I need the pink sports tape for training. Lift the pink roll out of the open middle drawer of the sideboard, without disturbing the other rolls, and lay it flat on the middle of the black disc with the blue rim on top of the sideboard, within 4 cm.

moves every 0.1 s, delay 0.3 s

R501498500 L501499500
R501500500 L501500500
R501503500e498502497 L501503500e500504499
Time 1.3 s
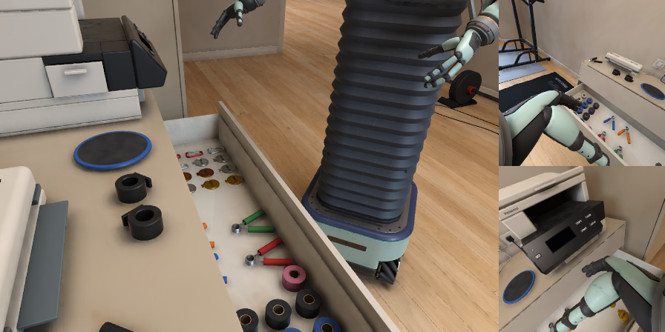C533 R485559516472554421425539553080t513490603i518589604m503590605e497488594 L598564445426559533520472594081t513510603i518411604m503411605e693540497

R501507500e495504495 L501508500e501509499
R500511500e495508494 L500512500e501513498
R500514499e495511494 L500515499e501517498
R501518499e495515493 L501519499e500520499
R501522500e495518493 L501522500e500521500
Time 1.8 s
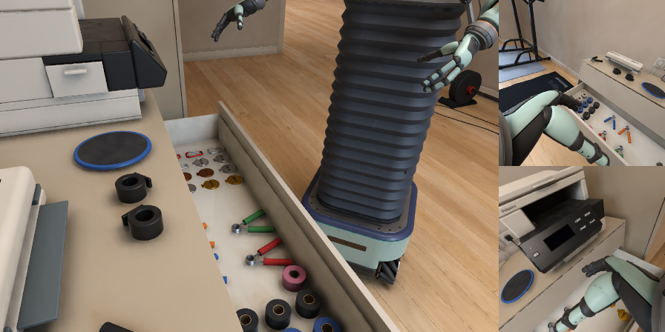C533 R485562516472554421425539554080t513490603i518589604m503590605e496489593 L598567445427559533520472594081t513510603i518411604m503411605e693542497

R501525500501500500500e497520494 L501525500501500500500e500520500
R500522500e497519495 L501522500e500519499
R501518500e496515495 L500519500e500519499
R501517501e496514495 L501518500e500519500
R501517501e496514495 L501517501e501519500
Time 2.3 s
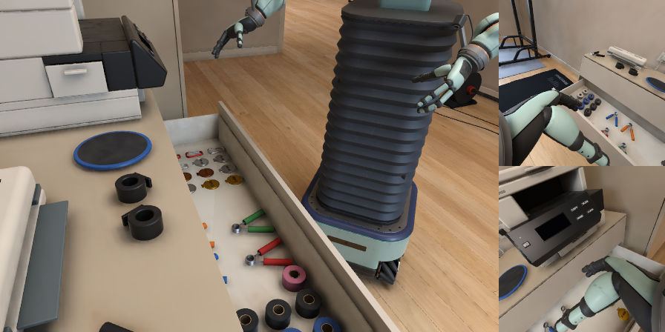C533 R485575516472555422425538554080t513490603i518589604m503590605e494498590 L598580445427559534520471594081t513510603i518411604m503411605e694552497

R501518500e496515494 L501518501e501520500
R501519500e496517494 L501520500e500521500
R501520500500500500500e496517493 L500521500e500521499
R500519500e495515493 L500519501e500521499
R500519500e495516493 L501519501500500500500e500521500
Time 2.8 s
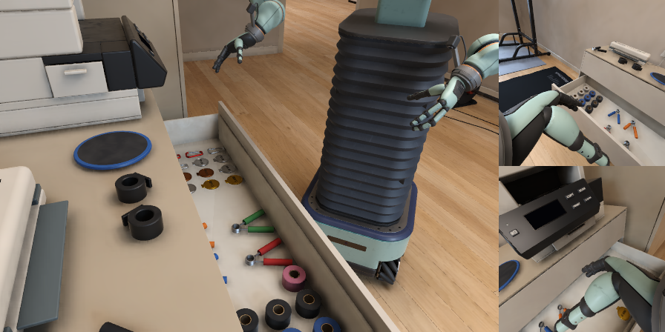C533 R485586516472555422425538554080t513490603i518589604m503590605e492507587 L598591445427559534520471594081t513510603i518411604m503411605e694563496

R501518500e495516492 L501519500e500521500
R501517501e495515492 L501518500e500521500
R501519501e495516492 L501519501e500521500
R501519500e495516491 L501519501e500521500
R501519500e495517491 L501519500e500521500
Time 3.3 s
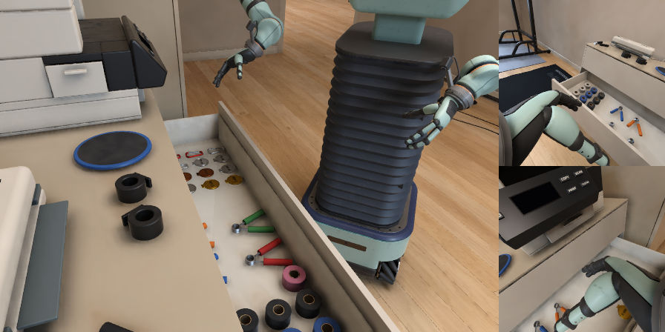C533 R485597516472556422425538554080t513490603i518589604m503590605e489516583 L598603445427559534520471594081t513510603i518411604m503411605e694575496

R501518501e495516491 L501519500e500521499
R501519501500500500500e494516490 L501519501e500522500
R501521500e495519490 L501521501e499522500
R502521499e497521493 L500521500e499522500
R503520499500500499500e503522501 L500518500e499521499
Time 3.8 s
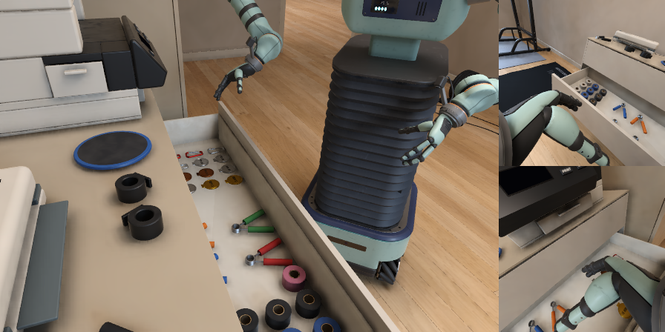C533 R485609516472556422425538554080t513490603i518589604m503590605e487525578 L598614445427559534520471594081t513510603i518411604m503411605e694586496

R502518500e511522511 L501518501e499521500
R500519502e512522511 L501518501e499521500
R499523503502500500500e505522502 L501519501e499521500
R500530503504500499500e499525495 L501524501502500500500e499521499
R502532503505500499500e496526491 L501530502503500499500e499521499
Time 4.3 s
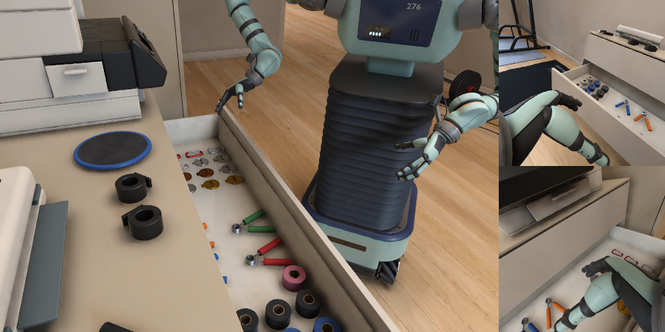C533 R486620515473556422426539554080t513490603i518589604m503590605e487536577 L598624445427559534520471594081t513510603i518411604m503411605e694598497

R502529503504500498500e495524489 L502531503504500498500e499521499
R502525503504500498500e494519489 L503528504504500498500e499521499
R502520503503500499500e493514487 L502522503503500499500e500520498
R502513502502500499500e495510490 L501515502502500499500e500514498
R501506501e498506496 L501508501e499506499
